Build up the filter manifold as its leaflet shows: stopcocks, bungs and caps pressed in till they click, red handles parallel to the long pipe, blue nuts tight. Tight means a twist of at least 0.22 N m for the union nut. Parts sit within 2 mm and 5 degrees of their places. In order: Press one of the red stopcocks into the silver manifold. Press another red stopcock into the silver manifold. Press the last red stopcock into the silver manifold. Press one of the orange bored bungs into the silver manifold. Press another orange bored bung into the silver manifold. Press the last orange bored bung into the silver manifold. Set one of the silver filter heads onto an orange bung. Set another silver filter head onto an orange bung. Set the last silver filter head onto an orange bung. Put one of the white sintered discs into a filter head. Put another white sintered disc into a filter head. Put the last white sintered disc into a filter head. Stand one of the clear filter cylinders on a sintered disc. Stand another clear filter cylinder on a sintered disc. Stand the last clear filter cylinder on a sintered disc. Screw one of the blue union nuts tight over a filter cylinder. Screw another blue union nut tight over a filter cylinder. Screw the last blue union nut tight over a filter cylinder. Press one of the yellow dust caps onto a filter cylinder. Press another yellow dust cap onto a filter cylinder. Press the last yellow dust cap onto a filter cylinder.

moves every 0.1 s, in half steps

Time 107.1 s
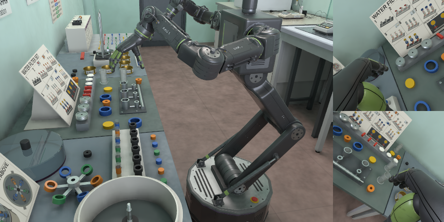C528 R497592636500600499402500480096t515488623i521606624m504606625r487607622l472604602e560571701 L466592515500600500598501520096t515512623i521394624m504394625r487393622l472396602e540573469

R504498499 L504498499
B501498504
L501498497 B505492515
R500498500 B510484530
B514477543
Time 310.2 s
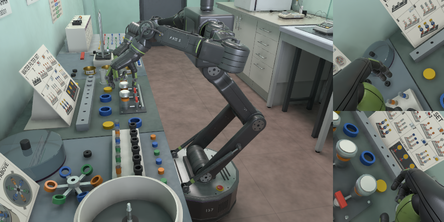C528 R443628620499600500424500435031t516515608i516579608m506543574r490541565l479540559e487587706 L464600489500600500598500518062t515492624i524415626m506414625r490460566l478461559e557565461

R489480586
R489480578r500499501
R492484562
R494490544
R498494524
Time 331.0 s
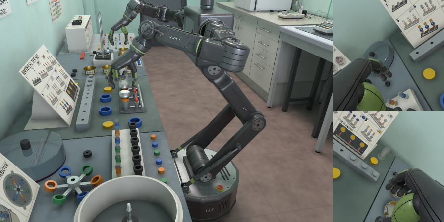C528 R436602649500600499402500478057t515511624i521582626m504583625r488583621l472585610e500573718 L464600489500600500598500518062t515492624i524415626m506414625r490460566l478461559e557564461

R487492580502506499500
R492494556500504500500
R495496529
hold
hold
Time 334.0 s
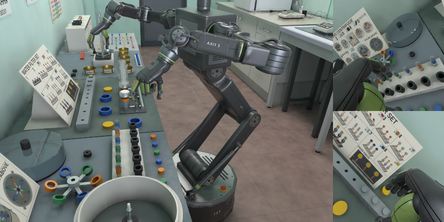C528 R415601617500600500410500456057t515511624i521582626m504583625r488583621l472585610e472570695 L490600459500600500590500543062t515492624i524415626m506414625r490460566l478461559e587564455

R478508503500506500500
R453516504500512500500
R428526506500518500500
R410532508500522500500
R403534508501522502500
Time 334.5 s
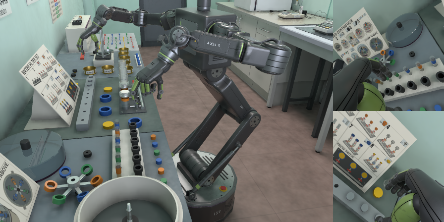C528 R397607619501600500405501470057t515511624i521582626m504583625r488583621l472585610e465574689 L490600459500600500590500543062t515492624i524415626m506414625r490460566l478461559e587564455

R403534508501522502500
R403534508501524502500
R401534507501526502500
R401534507499524504500
R401532508499524504500e460512431
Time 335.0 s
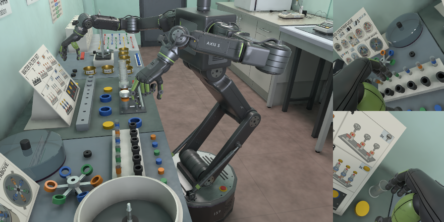C528 R370618620501600500400501492057t515511624i521582626m504583625r488583621l472585610e454581673 L490600459500600500590500543062t515492624i524415626m506414625r490460566l478461559e587564455

R404532510501524502500e459502423
R410530508501522502500
R436530505501516504500
R463528502501510504500
R484514503
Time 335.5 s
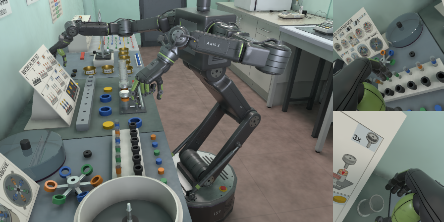C528 R352626621501600500400501507057t515511624i521582626m504583625r488583621l472585610e445582655 L490600458500600500590500543062t515492624i524415626m506414625r490460566l478461559e587564455

R496502501
R501498502
hold
R501500502
R500514500
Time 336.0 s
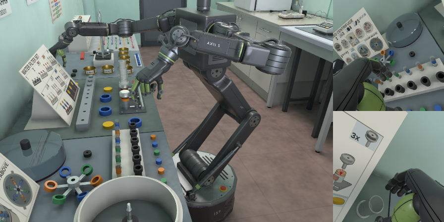C528 R351628622500600500400500507057t515511624i521582626m504583625r488583621l472585610e445582654 L490600459500600500590500543062t515492624i524415626m506414625r490460566l478461559e587564455

R499530498
R500540500
R501540502
R501538502
R500530500
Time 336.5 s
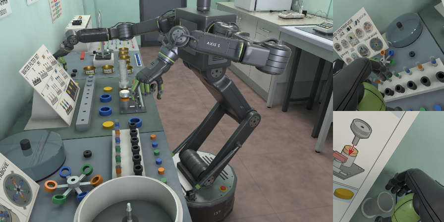C528 R351639621500600500400500507057t515511624i521582626m504583625r488583621l472585610e445587652 L490600459500600500590500543062t515492624i524415626m506414625r490460566l478461559e587564455

R502516499
hold
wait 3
R503498501t500505500i500495500m500495500r500495500l500497500
hold
Rt500505500i500495500m500495500r500495500l500497499
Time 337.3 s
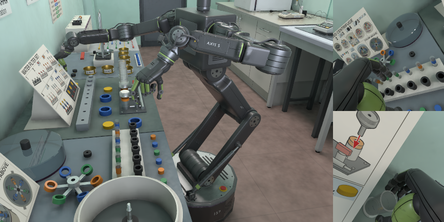C528 R351640621500600500400500507050t515514624i521579626m504579625r488579621l472582610e446588651 L490600459500600500590500543062t515492624i524415626m506414625r490460566l478461559e587564455

Rt500504500i500494500m500495500r500495500l500497499
Rt500504500i500494500m500495500r500495500l500497500
Rt499504500i500494500m500495500r500495500l500494500
Rt499504500i500494500m500495500r500496500l500494500
Rt500504500i500496500m500495500r500496500
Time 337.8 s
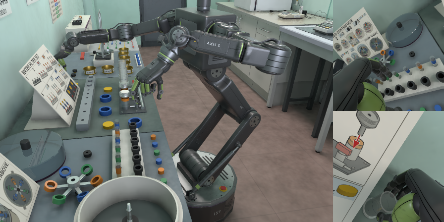C528 R351640621500600500400500507039t515519624i521572626m504573625r488573621l472577609e446588651 L490600459500600500590500543062t515492624i524415626m506414625r490460566l478461559e587564455

Rt500499500i500499499m500495500r500496500l500495500
Rm500495500r500496500l500495500
Rt500505499i500495499m499500500r500494500l500492500
Rt501513498i499492499m500500499
Rt501516497i499492499m500500499
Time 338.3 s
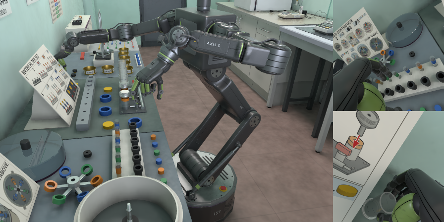C528 R351640621500600500400500507036t515518624i521570625m504568625r488566621l472567609e446588651 L490600459500600500590500543062t515492624i524415626m506414625r490460566l478461559e587564455

Rm500498499
R501484502i500491498m500497499
R501462502i500490498
R503434501i500489498
R504412501
